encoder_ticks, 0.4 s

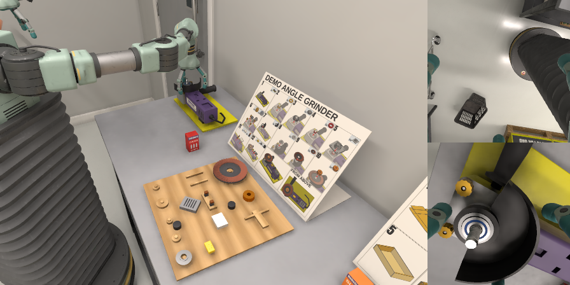R joints 84 43 -83 57 -131 109 -68, 609 -407 107, 0 0 -100, -69 -72 0, 115, tips 0 -68 147, 56 31 147, -57 31 147. L joints 115 49 -83 116 -112 133 -67, 392 227 337, 0 0 -100, 0 -100 0, 142, tips 0 82 147, 71 -41 147, -71 -41 147. Torso joints 400. Base. Camera -439 -868 663, 75 25 -61, 31 -95 0
3004,2536,1105,2697,560,3292,1277,115,0,-68,147,56,31,147,-57,31,147,3355,2600,1107,3363,770,3563,1282,142,0,82,147,71,-41,147,-71,-41,147,400,0,0,2048

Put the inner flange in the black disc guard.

3014,2535,1101,2696,560,3301,1272,116,0,-66,147,57,33,147,-57,33,147,3355,2600,1107,3363,770,3563,1282,142,0,82,147,71,-41,147,-71,-41,147,400,0,0,2048
